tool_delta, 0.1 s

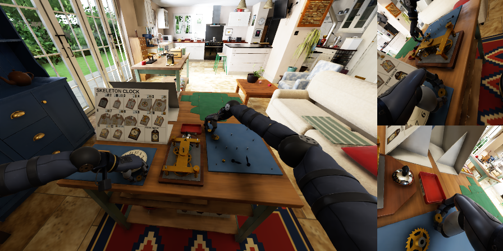R 131 484 600, 0 100 0, -65 0 76, 15, tips 16 32 124, 24 63 125, 5 62 124, -10 43 56, -22 42 51. L -210 492 293, 0 100 1, -76 1 -65, 16, tips 15 -31 124, 24 -62 125, 6 -62 125, -10 -42 56, -22 -42 51. Base. Camera 514, 0 60 80, 100 0 0

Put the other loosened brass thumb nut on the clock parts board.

R500500503500500500485t500510497i499494498m501494498r500500500l501499501 L500500500500500500485t502484495i498509497m500507497r500501500l501501501
